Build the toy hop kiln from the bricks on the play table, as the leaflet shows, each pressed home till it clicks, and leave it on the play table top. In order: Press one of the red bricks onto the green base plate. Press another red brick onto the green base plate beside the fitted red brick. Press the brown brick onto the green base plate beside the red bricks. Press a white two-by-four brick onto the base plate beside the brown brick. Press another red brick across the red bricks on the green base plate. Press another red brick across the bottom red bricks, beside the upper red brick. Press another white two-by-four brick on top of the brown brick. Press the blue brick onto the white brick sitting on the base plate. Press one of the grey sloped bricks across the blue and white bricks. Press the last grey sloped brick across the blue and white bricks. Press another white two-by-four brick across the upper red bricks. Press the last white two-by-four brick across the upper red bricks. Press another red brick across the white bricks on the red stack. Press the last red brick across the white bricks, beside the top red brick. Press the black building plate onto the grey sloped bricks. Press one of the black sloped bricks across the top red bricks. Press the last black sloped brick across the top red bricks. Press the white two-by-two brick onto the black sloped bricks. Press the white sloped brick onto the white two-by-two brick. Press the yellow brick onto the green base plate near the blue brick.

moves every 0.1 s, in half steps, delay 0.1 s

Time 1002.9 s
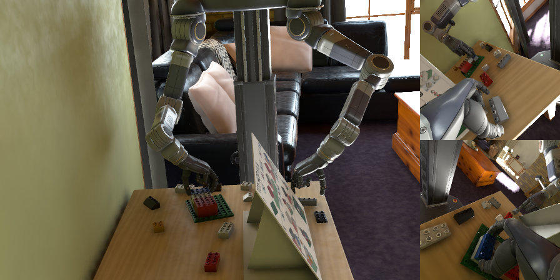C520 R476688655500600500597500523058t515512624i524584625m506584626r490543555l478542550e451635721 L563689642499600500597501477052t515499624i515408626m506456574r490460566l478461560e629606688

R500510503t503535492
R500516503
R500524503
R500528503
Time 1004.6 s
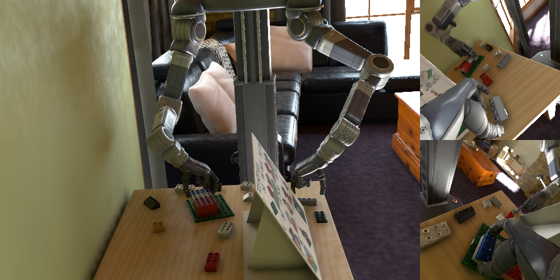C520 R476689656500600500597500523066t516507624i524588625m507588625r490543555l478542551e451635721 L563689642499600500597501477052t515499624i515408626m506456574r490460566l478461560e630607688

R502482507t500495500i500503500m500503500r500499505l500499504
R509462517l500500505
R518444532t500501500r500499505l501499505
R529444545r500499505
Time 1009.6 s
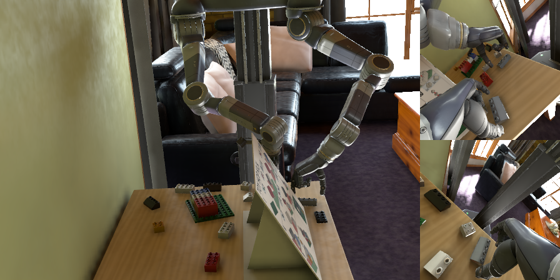C520 R532689674500600500490500600057t515498624i515595626m506543575r490540566l479539560e481619692 L563689642499600500597501477052t515499624i515408626m506456574r490460566l478461560e629606688

R499500502t500508501i500493501m500500499r500500499l500500499
R498504503t500501500i500499500r500501500l500501500
R498510503t500507500i500494500r500500499l500500499
R496514502500502500500t501516499i501484500m501500497r500500497l500500498
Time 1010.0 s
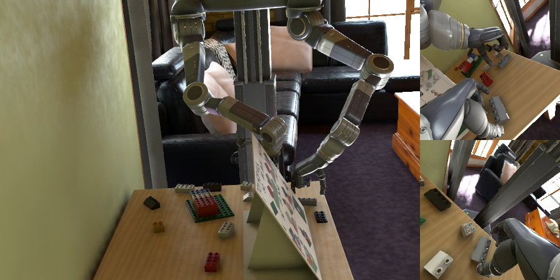C520 R532690674500600500491500600049t515503625i515592626m506543574r490540566l479539559e481619692 L563689642499600500597501477052t515499624i515408626m506456574r490460566l478461560e629606688

R499516502t500501500i500499500m501500500r500499500l501500500
R499516502t500491499i500508499m500500501r500500501l500500501
R499516502t499488500r500500502
R498512503t500503500i500498500l500500501
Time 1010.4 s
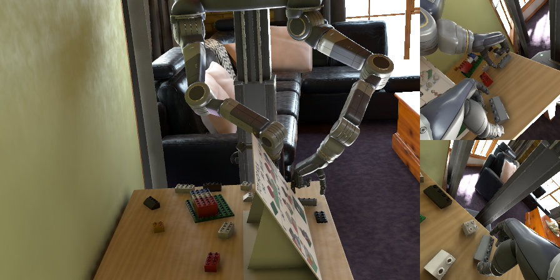C520 R532694674500600500491500600047t515505624i515590626m506543574r490540565l479539559e482620692 L563689642499600500597501477052t515499624i515408626m506456574r490460566l478461560e629606688

R499506504t500505500i500495500
hold
R499500502t500504500i500496500
Rt500504500i500495500
Ri499500500
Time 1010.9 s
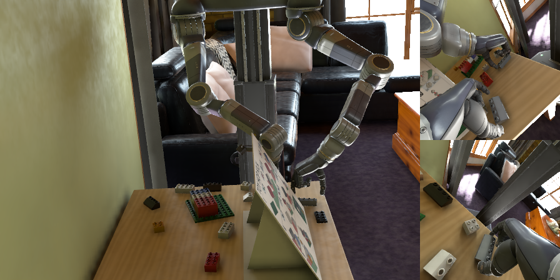C520 R532695674500600500491500600041t515509624i515585626m506543574r490540566l479539560e483620693 L563689642499600500597501477052t515499624i515408626m506456574r490460566l478461560e629606688

Rt500511499i500489499m500500499r500500499l500500499
Rt501524497i502475497m500500497r500500497l501500497
Rt502534493i504465493
Rm500500497r500500497l501500497
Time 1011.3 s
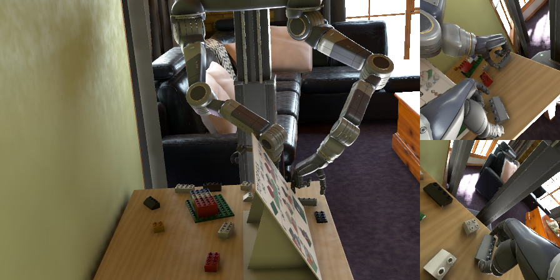C520 R532695674500600500491500600038t515511624i515584625m506543573r490540565l479539559e483620693 L563689642499600500597501477052t515499624i515408626m506456574r490460566l478461560e629606688

R499494502t502536492i503464492m500500497r500500497
R499490502t503535492m500500497r500500497l500500498
R499474502m500500497r500500497l500500498
R498450503
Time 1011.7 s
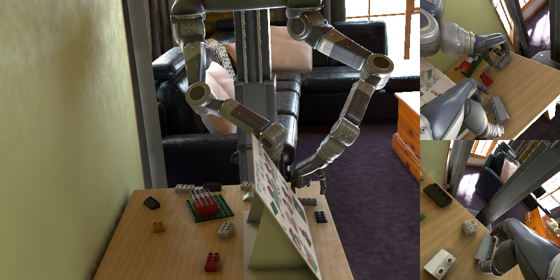C520 R532694674500600500491500600037t515511624i514583625m506543568r490540561l479539555e483620693 L563689642499600500597501477052t515499624i515408626m506456574r490460566l478461560e629606688

R496430502500504500500m500500497r500501497l500501498e469492488
R493416499500510500500e464490487
R482418497500522500500m500500497l500501498e458496495
R473430492500540500500t502535492m500501498r499501499
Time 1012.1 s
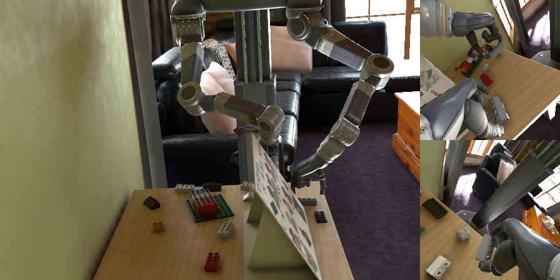C520 R531678674500600500497500600037t515512625i514583625m506543565r490541558l479540553e476619691 L563689642499600500597501477052t515499624i515408626m506456574r490460566l478461560e629607688

R464450487500556500500
R458472485500566500500
R455490486500570500500m500501499r500501499l500501499
R457498484500572500500
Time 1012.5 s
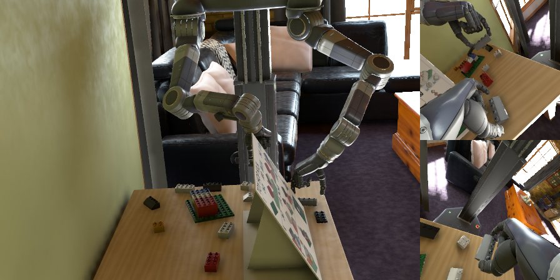C520 R523668671500600500540500591037t515511625i514583625m506544563r490541557l478541552e464623696 L563689642499600500597501477052t515499624i515408626m506456574r490460566l478461560e629606688

R458500485500572500500
R458500485500570500500
R457500484500570500500
R457498484500570500500
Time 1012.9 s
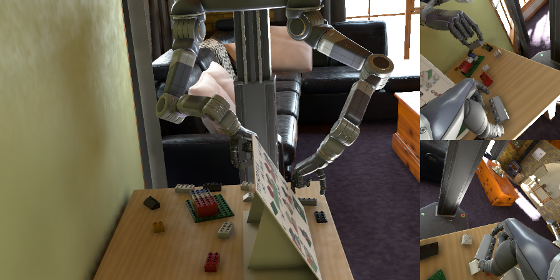C520 R514668667500600500582500557038t515511625i514583625m506545562r490542556l478542551e455631710 L563689642499600500597501477052t515499624i515408626m506456574r490460566l478461560e629606688

R457498484500570500500t501535492r500501500e493526565
R457500484500570500500e500524566
R457500484500570500500
R458500485499570502500
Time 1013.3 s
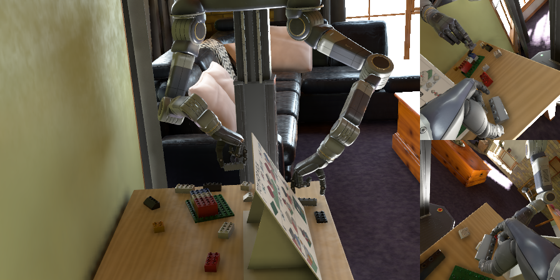C520 R504668663501600500600499505038t514512624i514583625m506545562r490543556l478542551e454637725 L563689642499600500597501477052t515499624i515408626m506456574r490460566l478461560e629606688

R458500485499570502500
R458498485500570500500
R457498484500570500500
R457500484499570502500
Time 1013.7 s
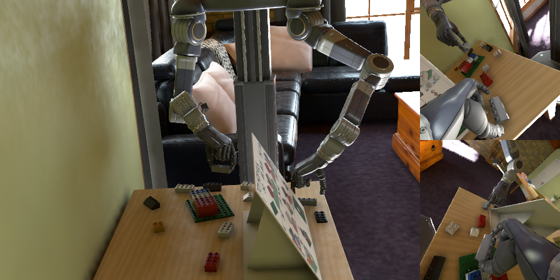C520 R495668659500600500588500453038t514512624i514583625m506545562r490543556l478542551e461642739 L563689642499600500597501477052t515499624i515408626m506456574r490460566l478461560e629606688

R458502485499570502500
R461502485500566500500
R464514487500560500500
R469530488499552502500
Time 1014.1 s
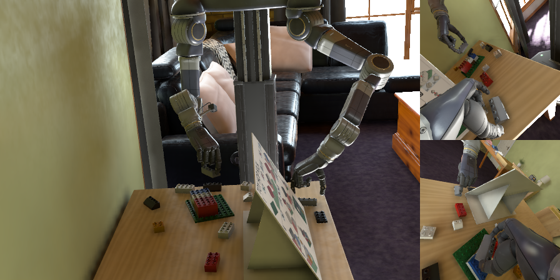C520 R486669655500600500552500415038t514512624i514583625m506545562r490543556l478542551e470643747 L563689642499600500597501477052t515499624i515408626m506456574r490460566l478461560e629606688

R476542492499540502500
R484546495500528500500
R488540499500518500500
R494524501499508502500
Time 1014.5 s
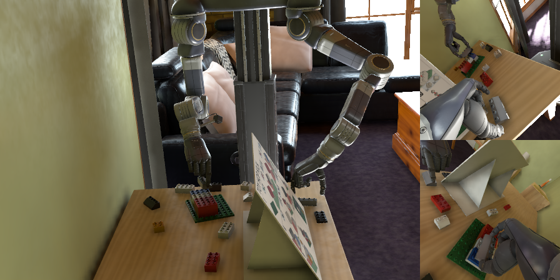C520 R481678653500600500527500404038t514512624i514583625m506545562r490543556l478542551e476643752 L563689642499600500597501477052t515499624i515408626m506456574r490460566l478461560e629606688

R497510500499504502500
R499504502t501535492
hold
hold
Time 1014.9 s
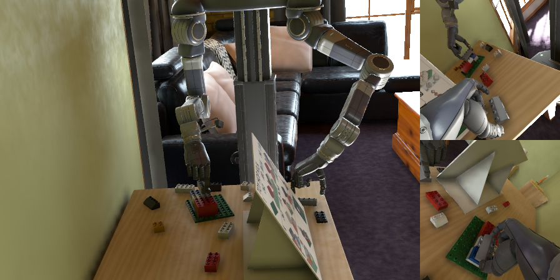C520 R481681653500600500524500403038t513512624i514583625m506545562r490543556l478542551e477643754 L563689642499600500597501477052t515499624i515408626m506456574r490460566l478461560e629606688

hold
hold
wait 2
R503500502500502497500
R506502502501502496500
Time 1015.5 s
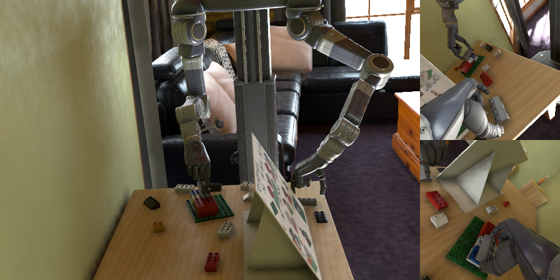C520 R481681653500600500524500403038t513512624i514584625m506545562r490543556l478542551e477643754 L563689642499600500597501477052t515499624i515408626m506456574r490460566l478461560e629606688

R505506504502502497500
R500510503
R499508502
R499504502
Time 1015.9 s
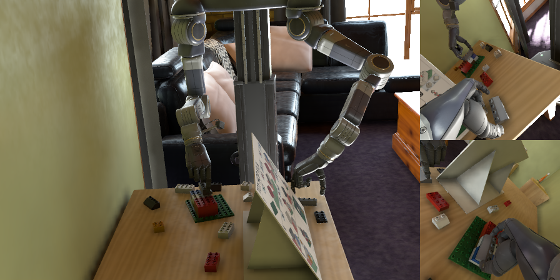C520 R482683653502600501522501403038t513512624i514584625m506545562r490543556l478542551e477643754 L563689642499600500597501477052t515499624i515408626m506456574r490460566l478461560e629606688

hold
R498500503
hold
R499500504
